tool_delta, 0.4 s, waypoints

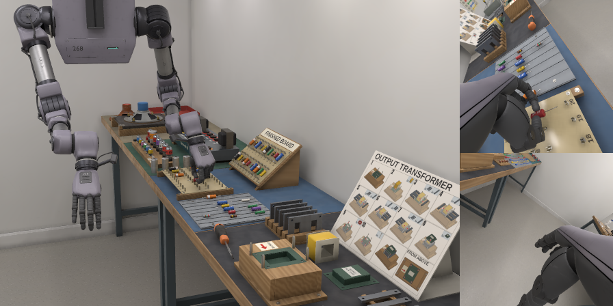R -386 615 1507, -1 100 0, 24 0 -97, 96, tips 15 -12 123, 26 105 124, 5 106 125, -16 106 122, -40 102 103. L -114 658 1981, -10 97 20, -55 -22 80, 0, tips 16 -35 108, 22 -57 109, 5 -45 63, -12 -42 56, -28 -40 51. Base. Camera 1516, 0 27 96, 100 -1 0

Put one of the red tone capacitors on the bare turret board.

R500500499500500500500 L497592521503500499500t501495497i500506497m500500500r500500500l500501501 B499500500
